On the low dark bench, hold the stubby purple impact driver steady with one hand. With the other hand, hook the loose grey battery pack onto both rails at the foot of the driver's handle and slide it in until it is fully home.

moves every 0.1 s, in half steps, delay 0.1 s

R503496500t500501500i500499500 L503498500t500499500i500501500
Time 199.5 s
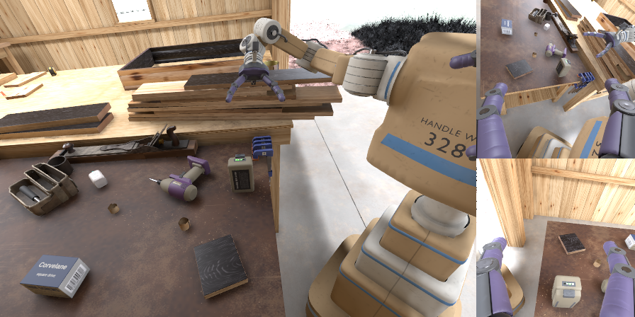C538 R506569403496532405400493502126t500426646i500574647e563565472 L568537315426548547533465588126t500575646i500426647e648524240

R499510501504500499500t500503501i500495502 L501504501497500500500t500496501i500506502
R491528502510500499500t500513504i500481505e500476500 L496512504492502500500t500484505i500525506
R483554505517500498500t500505502i500492503e496464501 L490524507486504499500t500495502i500508503
R474576507526502495500t500512503i500481504 L483536511480506499500t500485503i500524503
R469588507530502494500t500498499i500502499 L480540510479508500500t500505497i500490496
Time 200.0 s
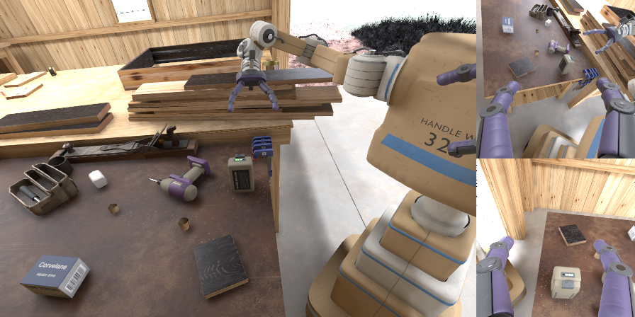C538 R503577403496540409400494501111t500434649i500562651e563561472 L566541315427551545535471589107t500565649i500441651e646524241

R466596510530502494500t500506501i500490501 L478544512476508500500t500496500i500508500
R467594508530502494500t500493497i500513496 L478542512476508500500t500509496i500484495
R470592509531504496500t500492497i500513496 L480542513476508500500
R473582509529504496500t500492497 L484538512479506500500
R480562505521502497500 L488528508483504499500
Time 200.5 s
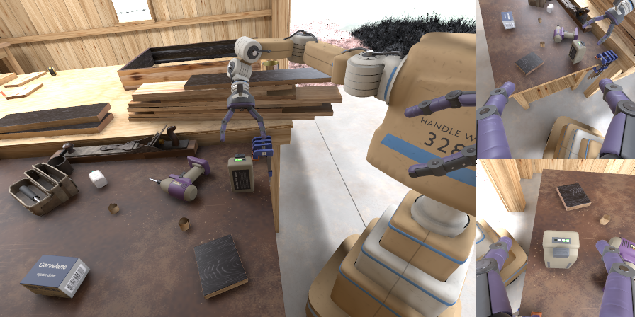C538 R494603406498563422400499502119t500431647i500566649e553556469 L560553319430561539542490590117t500568646i500434647e638523247

R489536502514502498500 L496516504489502499500t500501500
R497514500i500501499
hold
hold
hold
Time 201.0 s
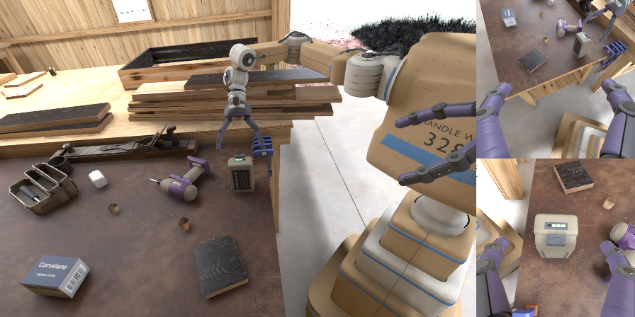C538 R491610407498569428400501503124t500429646i500570647e549555467 L558556319431563535543496590122t500570646i500431646e635522250

hold
hold
R503492500 L504496502
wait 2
L504496499
hold
R504500499t500505500i500495500
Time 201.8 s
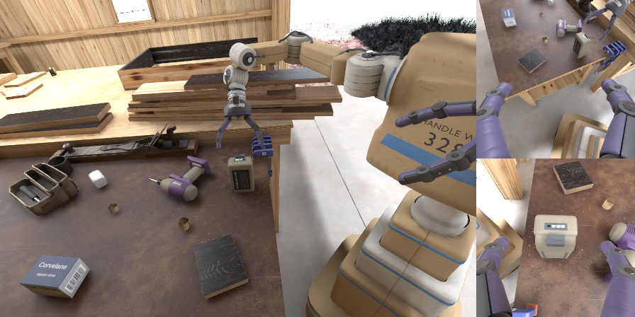C538 R491610407498569428400500503124t500429646i500570647e549555467 L558556319431563535543496590122t500570646i500431646e635521250

R505520493
R503540486t500505500i500495500
R502552482t500503500i500495500
R502554482i500495500
R502554482t500502500i500495500
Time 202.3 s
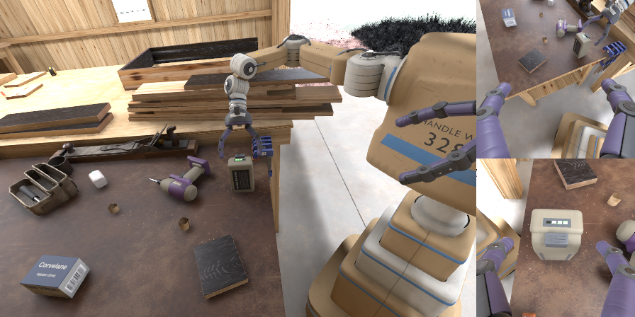C538 R491619404498569428400501503110t500436646i500563647e548557467 L558556319431563535543496590122t500570646i500431646e635521250

R502554482t500503500i500495500
R504554483501500501500t500503500i500495500
R502552485t500503500i500495500
R502550482t500503500i500495500
R501544483t500503500i500495500
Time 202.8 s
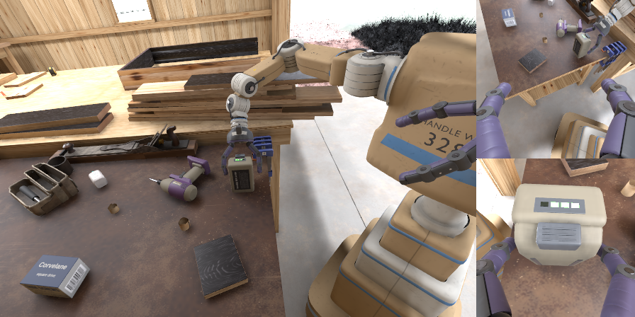C538 R491632400498569428400500503100t500440646i500556647e544560465 L558556319431563535543496590122t500570646i500431646e635521250

R502532482t500503500i500495500
R502518485t500504500i500495500
R503506492t500504500i500495500
Rt500504500i500495500
R503496500t500504500i500495500
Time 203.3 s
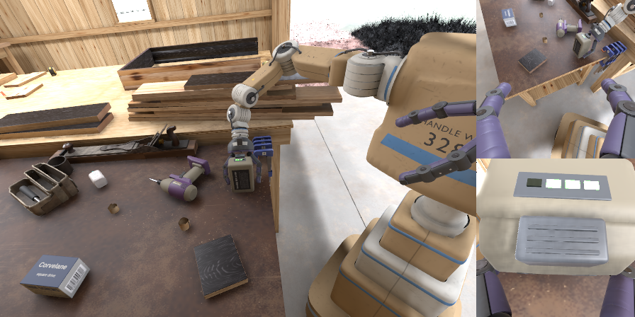C538 R491640396498570428400500503086t500446646i500548647e541562463 L558556319431563535543496590122t500570646i500431646e635521250

Rt500504500i500499500
Rt500504500
Rt500504500i500501500
Rt500504500
Rt500503500
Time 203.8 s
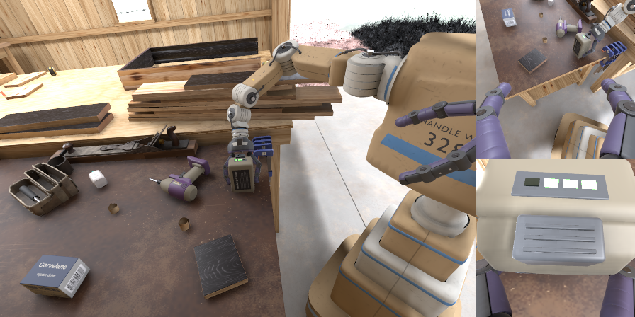C538 R491640396498570428400500503078t500452646i500547647e541562463 L558556319431563535543496590122t500570646i500431646e635521250

Rt500499500
Rt500511499i500480498
Rt500525496i500461492
R503494500t500536492i500448483
R503486500
R503474500t500538490i500448481e506502503
R501456499e510500505
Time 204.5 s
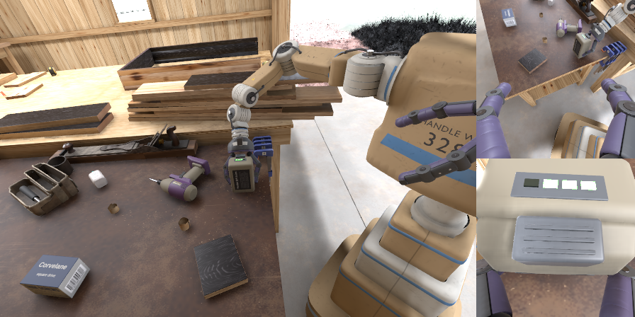C538 R491640396498570428400500503072t500455646i500543646e541561463 L558556319431563535543496590122t500570646i500431646e635521250

R503444500e511500509
R503438500e511496506 Le496502501
R503440500e507494505
R503460500
R503484500
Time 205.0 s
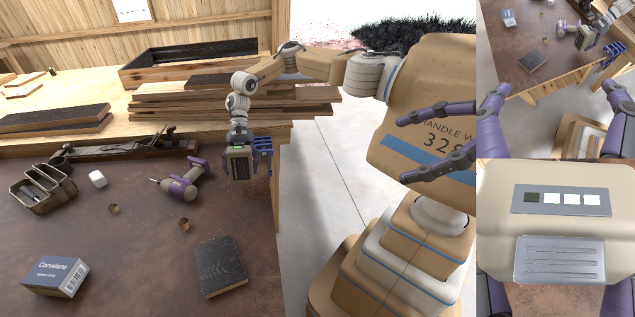C538 R491627396498570428400500503072t500455646i500544646e545561465 L558556319431563535543496590122t500570646i500431646e635522250

R503492500
hold
R506492497
R514486482503494506500 L501502501499502501500
R523478463507486510500 L497508503494504500500
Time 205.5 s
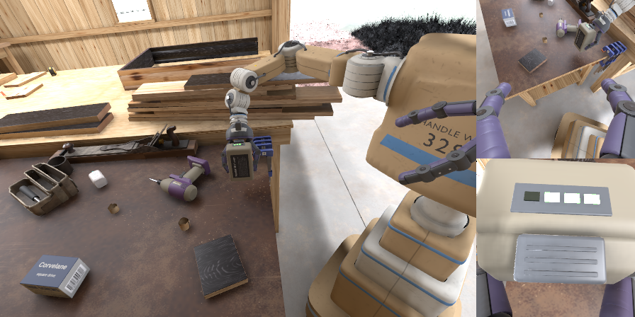C538 R491626396498570428400500503072t500455646i500544646e545561465 L558556319431563535543496590122t500570646i500431646e635522250

R537470437511476515500 L494516505492504500500
R546464420512470516500 L491522505489504499500
R552460412513466518500 L490524507487506498500
R554458410513464518500 L490524507487506498500
R552460412514464515500 L490524507487506498500
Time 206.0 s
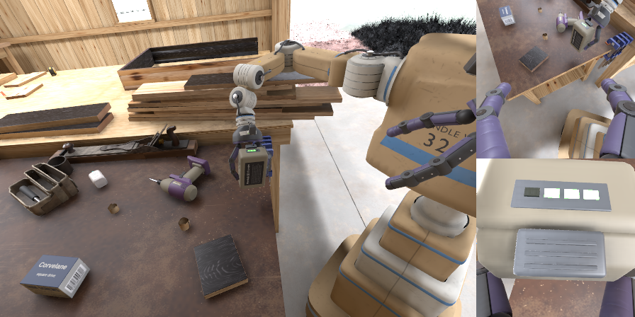C538 R501620379504576435402488481072t500455646i500544646e539559462 L556561321433567533547503588122t500570646i500431646e632522253

R552458409514464515500 L491524508487506498500
R551458410511464515500 L490522507486506499500
R554458410511462515500 L490522507486506499500
R554460410509462513500e428476401 L490524507487506498500
R552460409509462513500e436466385 L490524507489506499500
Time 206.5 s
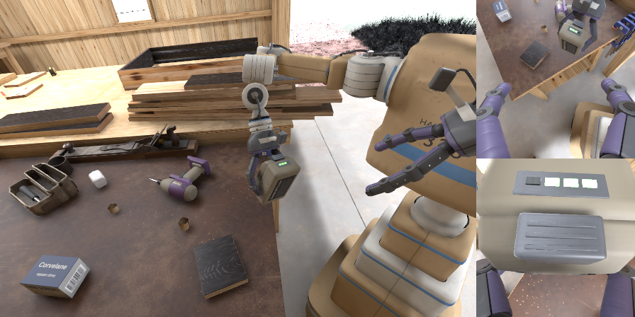C538 R514611356512584447416480450072t500455646i500544646e521557445 L552568322436571529551512585122t500570646i500431646e627522258

R551458410509462510500e446460379 L491522508489506499500
R552460415508462509500e461456381 L491522508487504498500
R544466430507468507500e479454400 L493518507489504499500
R535474449505478506500e489466426 L497512506492504500500
R520484474501488501500e497482462 L500504503
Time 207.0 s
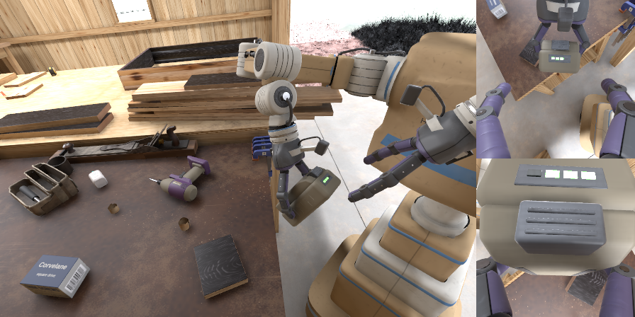C538 R526603334519590460440478423072t500455646i500544646e508547415 L549574324439575524556520581122t500570646i500431646e623522264

hold
hold
R501494501
hold
hold
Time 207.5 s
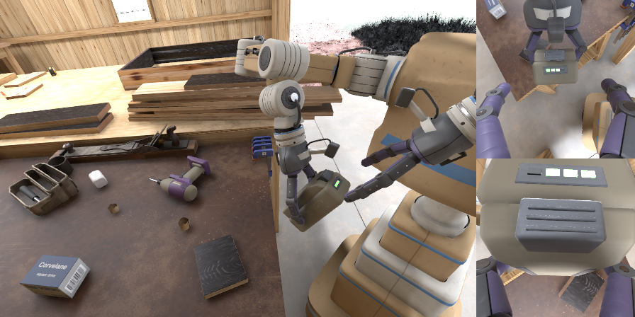C538 R528602331520590462444478420072t500455646i500544646e508544411 L548575324439576523557521580122t500570646i500431646e622522265

hold
L506496500
hold
hold
L504498499
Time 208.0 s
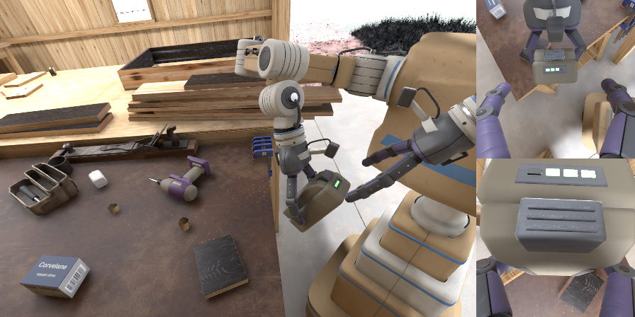C538 R528602331520590461444478420072t500455646i500544646e508544411 L548575324439576523557521580122t500570646i500431646e622521264

hold
L500510497503502506500t500494500i500505500
L496530496509504516500
L490546498512504519500i500505500
L484546504512504516500t500498500i500505500
L474542510507502510500t500498500i500505500
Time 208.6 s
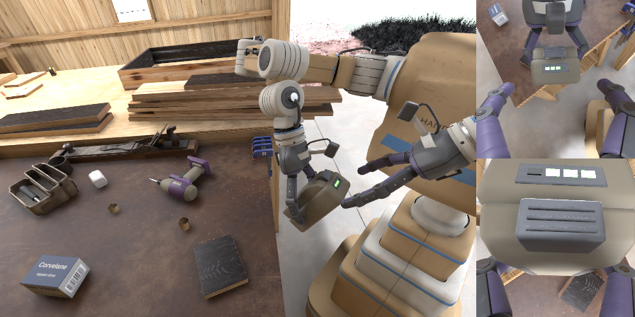C538 R528602331520590461444478420072t500455646i500544646e508544411 L547581324434570528556522580111t500564646i500436647e622529259

L468538516t500501500i500505500
L468534518t500504500i500505500
L471528516i500505500
L477522510t500502500i500505500
L484516506i500505500
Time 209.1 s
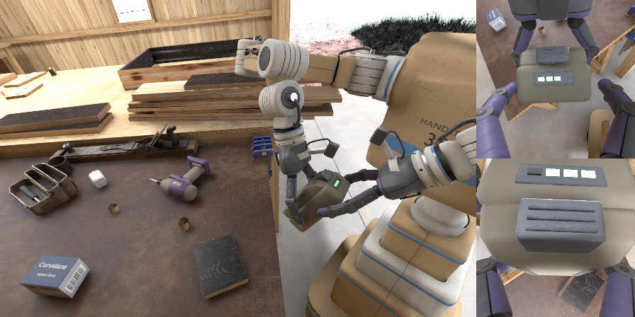C538 R528602331520590461444478420072t500455646i500544646e508544411 L539590327431566530556522580106t500565646i500443646e616538261

L491510505i500505500
Li500506500
Li500505500
Li500505500
Li500505500
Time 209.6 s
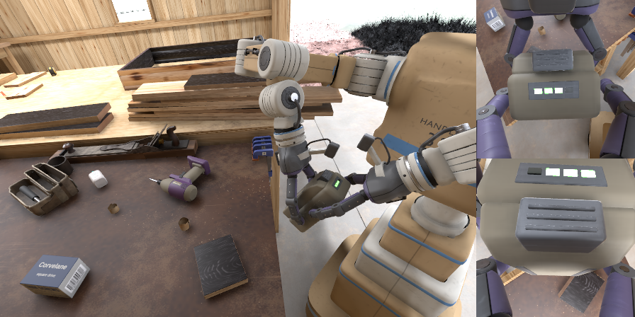C538 R528602331520590461444478420072t500455646i500544646e508544411 L535594328431566530556522580098t500566646i500452646e614540262

Li500505500
Lt500492500i500505500
Lt500480501i500521498
Lt500468500i500539492
Lt500464497i500550484
Li500547483
Lt500466493i500551479
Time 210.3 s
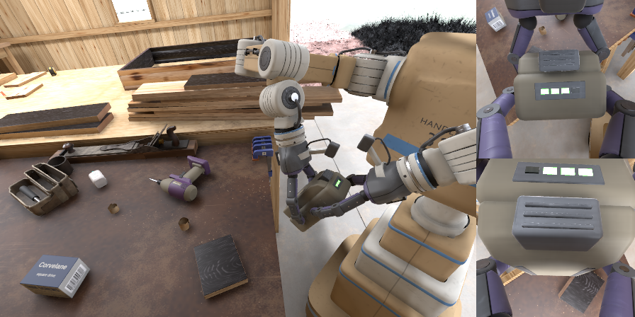C538 R528602331520590461444478420072t500455646i500543646e508544411 L535594328431566530556522580073t500549647i500460646e614540262

hold
Li500552479
Li500552480
R501494499t500520498i500472495
R501492499t500499500i500500501
R501490501t500498500i500502500e504488499
R501488501t500497500i500504500e504486502
R500484506t500493500i500511500e504486507
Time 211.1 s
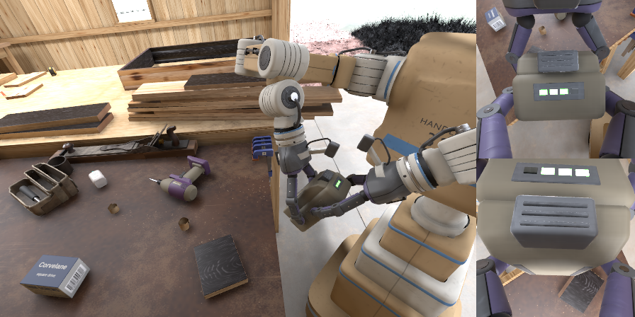C538 R528602331520590461444478420077t500451646i500544647e508544411 L535594328431566530556522580072t500548646i500460646e614540262

R498478510501500501500t500492500i500511500
R495464515t500493500
R492450521t500498500e512468519
R484446530501496501500t500501500e520456528
R474452543503490506500t500502500e523456531
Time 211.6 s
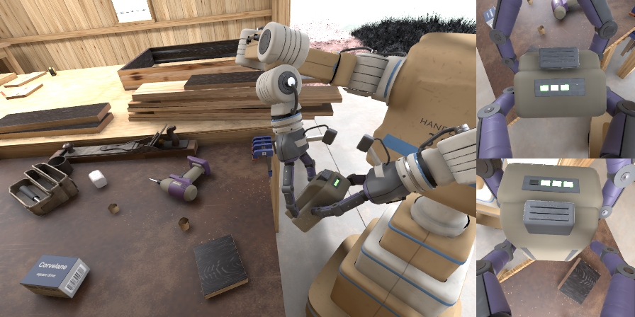C538 R526595334520590461444478420097t500441646i500555647e510538414 L535594328431566530556522580072t500549646i500461646e614541262

R459476553508480512500e520464525
R443502563511470517500t500501500e519466518
R435524568512462522500e518470514 L503494497506496500500
R432530571513458523500e514476509 L503490494513490499500
R432532571516458523500e506488497 L505486490523482495500
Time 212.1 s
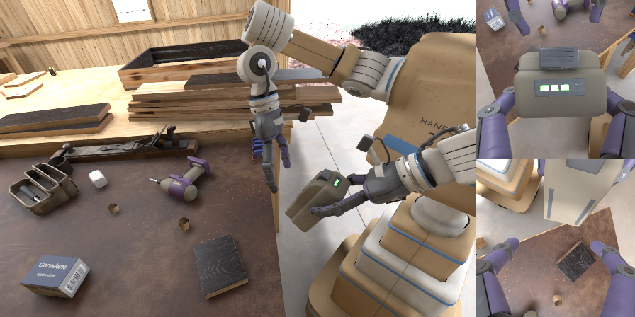C538 R514591348517594470464477409095t500444646i500556647e516529422 L535594328431566530556521580072t500549646i500461646e614541262

R430532569516460523500e500496494 L505484485531472493500
R430532569516458521500e498500491 L504484480537466493500
R433532569516458518500e496500490 L505478482538466495500
R433534569519458518500e495500486 L505480482539466492500
R433532569519458518500e495498483 L504480483539466492500
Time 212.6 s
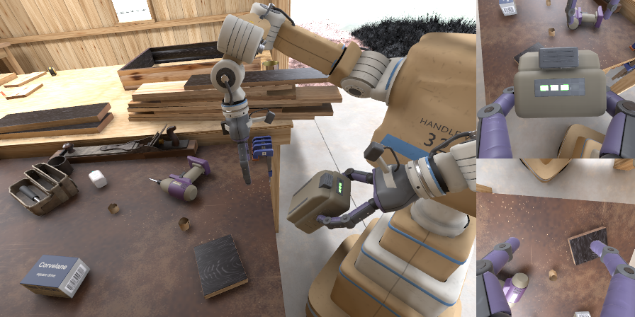C538 R495600367509599486503486401095t500444646i500556647e516528423 L535591324427561530534494594072t500549646i500461646e616545257

R433532569519458515500e492502480 L504482483537466493500
R432532571519458512500 L504482483540466493500
R432532571521458511500 L502482482540466493500
R430532569524456511500 L504484480540468493500
R432532568522456509500 L505482482540468493500
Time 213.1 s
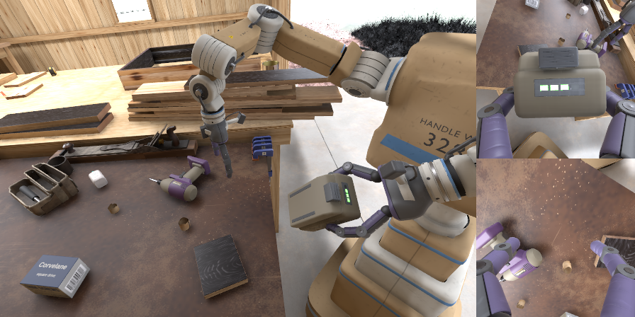C538 R478608383501600501537501407095t500444646i500556647e515529419 L535588320423557528506463593072t500549646i500460646e618549254

R432532568524456508500 L504482480540470493500
R433532569524458505500 L502482485541470495500
R432534571524458505500 L504482483541470495500
R441530562521462505500 L504484483543470493500
R453524549518468505500 L504482480544470495500
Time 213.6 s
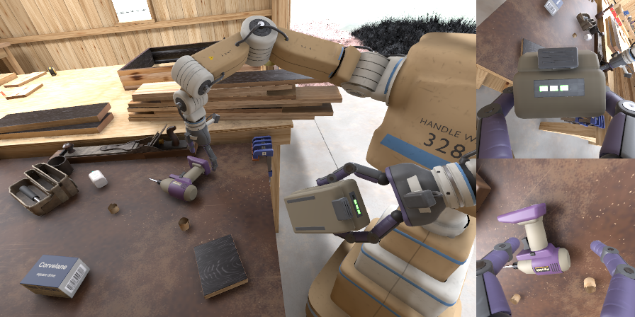C538 R458618403491598520571520432095t500444646i500556647e511536413 L535585315418552526477430568072t500549646i500460646e620554251

R472512528514480503500 L504482483543472496500
R488504514 L505480482543472496500
L505482482544472495500
L502482482545472496500
R506496500 L502484482545472496500
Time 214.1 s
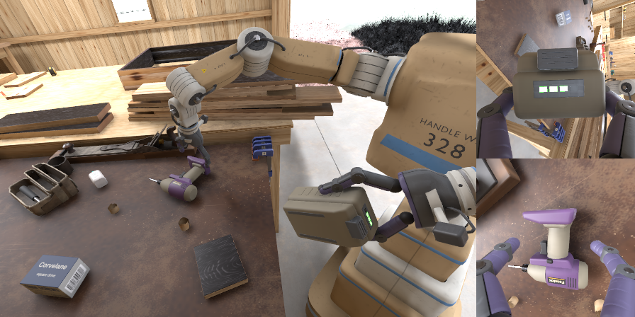C538 R450622410486595527580527447095t500444646i500556647e509540410 L534581310415547523460413528072t500548646i500460647e622559248

L504482483544474498500
L504482483545476496500
L504482483547476498500
L502482482544476498500
L504482483547476498500
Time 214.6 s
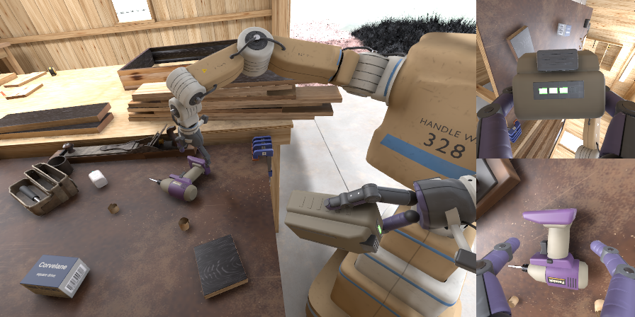C538 R450622410486595527580528447095t500444646i500556647e509540410 L534578306412542521455412486072t500548646i500460647e624565246

L504482483547478498500
L505484482547478498500
L505482482545478499500
L504482483547478501500
L502482482548478499500
